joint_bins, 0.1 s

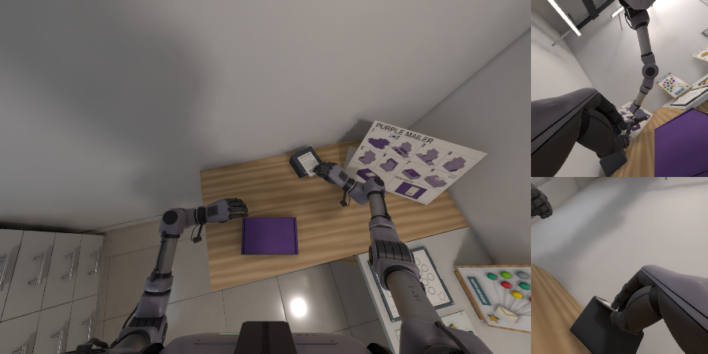R joints 21 22 44 122 -72 -114, 546 -242 81, 49 66 -57, 34 46 82, 2, tips 15 36 124, 21 53 126, 5 54 126, -11 51 121, -28 49 110. L joints -14 17 110 102 -75 -84, 330 87 158, 14 -76 -63, -11 62 -78, 8, tips 15 -35 124, 21 -58 126, 5 -59 126, -12 -58 121, -31 -60 110. Torso joints 569. Base. Head 0 69. Camera 216 0 856, 36 0 -93, 0 -100 0

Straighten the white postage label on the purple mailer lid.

126 129 132 128 129 130 0 128 128 128 128 128 128 128 128 128 128 128 128 128 128 128 128 128 128 128 128 128 23 128 128 128 128 128 128 128 128 128 128 128 128 128 128 128 128 128 128 128 128 128
